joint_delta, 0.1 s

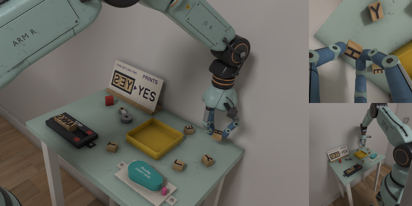R joints 29 46 71 4 55 -131, 526 -306 73, 1 -2 -100, -17 99 -2, 18, tips 0 -35 147, 7 5 147, -7 5 147. Torso joints 272. Base. Camera -147 -479 550, 75 42 -52, 53 -85 7

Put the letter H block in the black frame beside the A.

R465412656493424436485t500511497i495493496m504493496 B500500500
